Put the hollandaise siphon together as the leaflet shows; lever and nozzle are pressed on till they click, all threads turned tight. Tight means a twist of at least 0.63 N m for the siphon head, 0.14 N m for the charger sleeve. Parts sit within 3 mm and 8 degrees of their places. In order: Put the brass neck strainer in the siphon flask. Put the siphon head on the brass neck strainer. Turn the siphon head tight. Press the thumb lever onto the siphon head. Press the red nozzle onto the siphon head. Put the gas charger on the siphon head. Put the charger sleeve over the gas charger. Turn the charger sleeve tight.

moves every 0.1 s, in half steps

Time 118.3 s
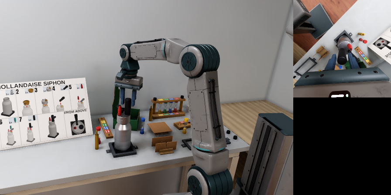C523 R485613500500600500402500518038e541542432

R500500502500378500500
R500500500500380500500
R500500500500380498500
R500500500500380498500
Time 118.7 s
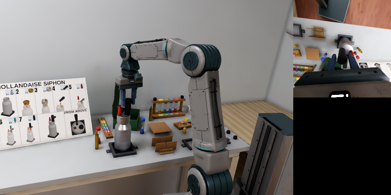C523 R485613500500600500421500439038e542542433

R498500500500380500500e512502510
R500500500500380500500
R502500500500380500500
R500500498500380500500
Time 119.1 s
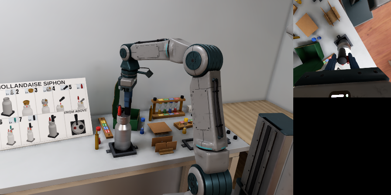C523 R485613500500600500493500400038e544543435

R500500500498380500500
R500500500500380500500
R500500502500382500500e512504514
R500500498500416500500
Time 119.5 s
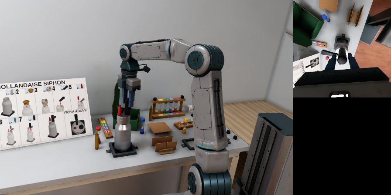C523 R485613500500600500568500426038e546543436

R500500500500462500500
R500500500
hold
hold
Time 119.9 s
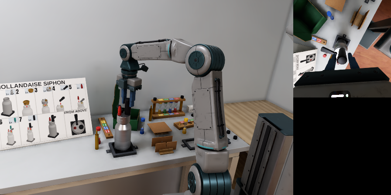C523 R485613500500600500573500432038e547543437

R500500500500500500483
hold
hold
hold
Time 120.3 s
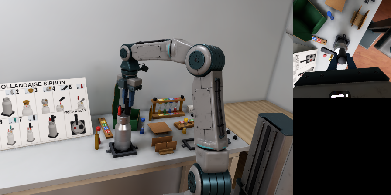C523 R485613500500600500573500432027e547543437

R500500500500518500500
R500500500500560500493
R500500500500600500500
R500500500500618500500
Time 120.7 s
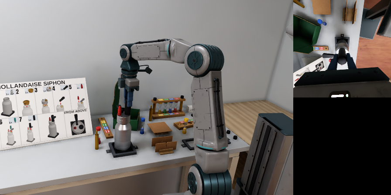C523 R485613500500600500534500406027e545543436

R500500500500620500500
R500500500500620500500
R500500500500620500500
R500500500500620500500
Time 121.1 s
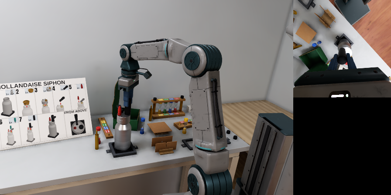C523 R485613500500600500454500411027e543543434

R500500500500620500500e496500499
R500500498500620500500
R500500498500620500500
R500500498500622500500
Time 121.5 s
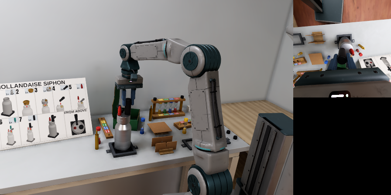C523 R485613500500600500403500475027e542542433

R500500500500622500500
R500500500500620500500
R500500500500620500500
R500500498500620500500
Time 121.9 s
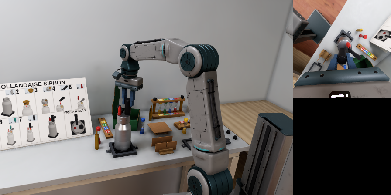C523 R485613500500600500417500555027e540542432

R500500500500620500500
R500500500500620500500e498500498
R500500500500620500500
R500500500500622500500
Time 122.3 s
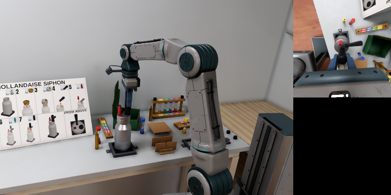C523 R485613500500600500484500599027e539542431

R498500500500622500500
R500500500500622500500
R502500500500606498500
R502500498500564498500
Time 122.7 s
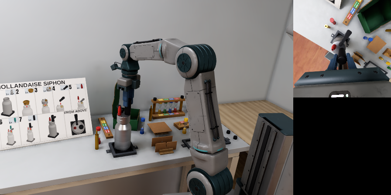C523 R485613500500600500556500583027e537542429

R500500498500524500500
hold
hold
hold
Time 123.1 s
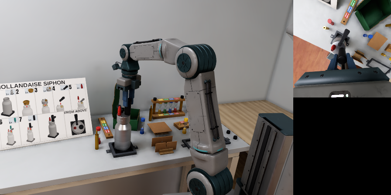C523 R485613500500600500559500581027e537542429

hold
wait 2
R498500500500502500511
hold
hold
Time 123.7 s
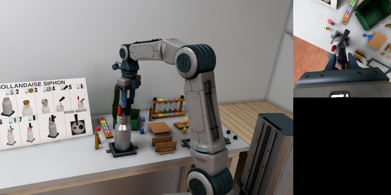C523 R485613500500600500560500580038e537542429

hold
R500496500
R500484500
R500466500500500502500
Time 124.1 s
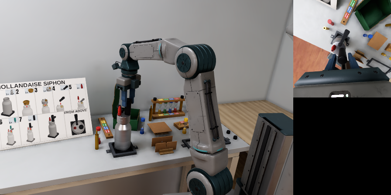C523 R485612500500600500560500580038e537542429

R500448500501496504500
R502438498500490510540
R504442489500482516540
R512448476504476524531
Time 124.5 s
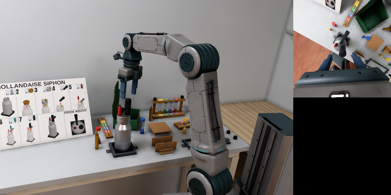C523 R485601499494600500555503584078e540541427

R527454453505468532500
R543456437508462537500
R551460425513458543500
R549468424515458542500
